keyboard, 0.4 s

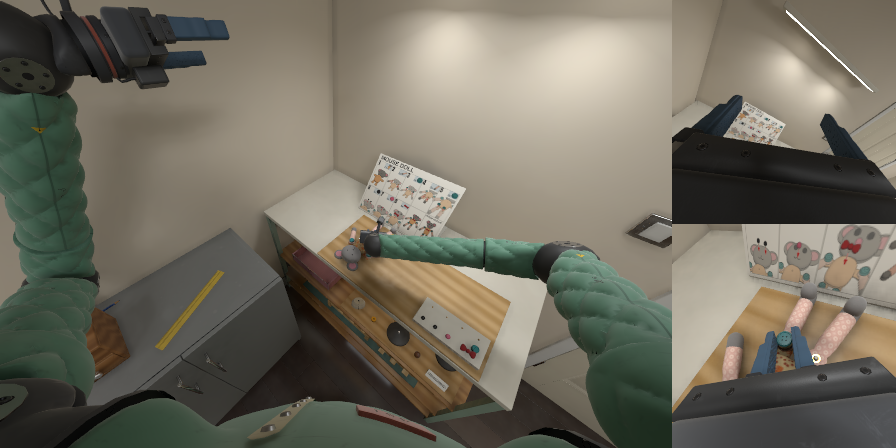R 166 775 693, 9 57 82, 99 1 -12, 21. L -207 61 452, 70 7 71, 68 -37 -63, 110. Base. Camera 1619, 0 72 69, 100 0 0

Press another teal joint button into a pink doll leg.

R> r6 w1 x21 L> f1 w2
